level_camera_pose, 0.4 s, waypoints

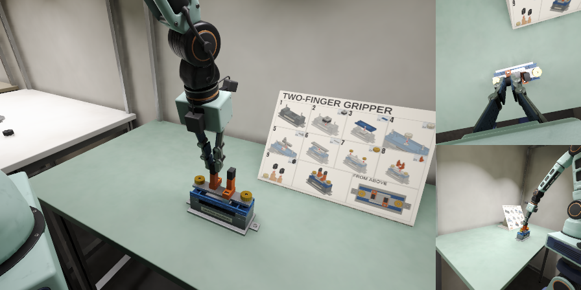R -6 298 473, 12 97 23, 89 0 -45, 13. Base. Camera 460, 1 47 88, 100 -1 0
R499575368512597523589500455013 B500500500

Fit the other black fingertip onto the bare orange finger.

R498575368512597523589500455000
